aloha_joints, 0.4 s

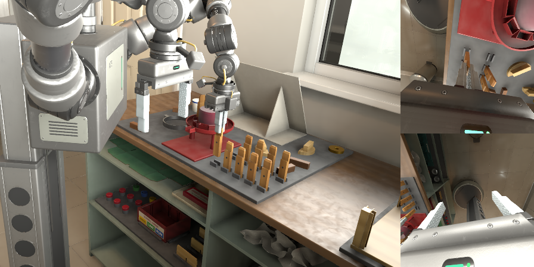R joints 161 52 -113 141 -79 52 -149, 301 -320 328, 0 0 -100, -58 -82 0, 110. L joints 121 15 -118 119 -59 18 146, 443 119 144, 0 -1 -100, 71 70 -1, 5. Torso joints 682. Base. Camera 363 -1053 598, 1 93 -38, 100 2 8
[2.119, 0.270, -2.052, 2.084, -1.031, 0.309, 2.544, 0.05, 2.803, 0.899, -1.979, 2.467, -1.377, 0.910, -2.598, 1.00, 0.682, 0.000, 0.000, 0.000]

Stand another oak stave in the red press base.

[2.364, 0.373, -2.011, 2.073, -1.098, 0.584, 2.152, 0.00, 2.804, 0.898, -1.978, 2.466, -1.377, 0.913, -2.597, 1.00, 0.681, 0.000, 0.000, 0.000]
